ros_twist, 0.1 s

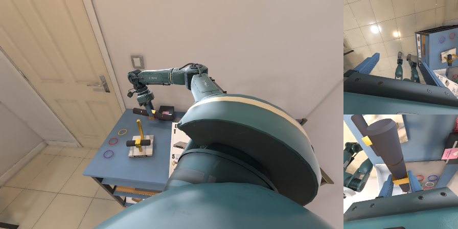R 430 -455 233, -38 2 -93, 45 -87 -20, 38. L 527 218 500, 0 0 -100, 0 -100 0, 110. Base. Head -59 40. Camera 73 -74 644, 39 -66 -64, -86 -51 0

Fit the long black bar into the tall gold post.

right_twist: {linear: {x: 0.147, y: 0.161, z: 0.050}, angular: {x: -0.49, y: 0.10, z: 0.32}}
right_gripper: {position: 0.000}
left_twist: {linear: {x: 0.000, y: 0.000, z: 0.000}, angular: {x: 0.00, y: 0.00, z: 0.00}}
left_gripper: {position: 0.110}
cmd_vel: {linear: {x: 0.000, y: 0.000}, angular: {z: 0.00}}
head: {pan: 0.00, tilt: 0.00}
